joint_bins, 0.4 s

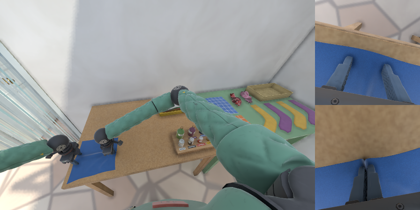R joints 75 5 -110 102 69 -73 14, 522 225 13, 0 1 -100, -100 1 0, 2. L joints 67 77 -103 121 -115 63 -40, 524 448 13, 0 0 -100, 100 -2 0, 52. Torso joints 789. Base. Head -12 42. Camera 143 -10 755, 72 -16 -67, -21 -98 1

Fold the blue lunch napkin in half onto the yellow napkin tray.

128 128 128 128 128 128 128 13 128 128 128 128 128 128 128 98 128 128 128 128 128 128
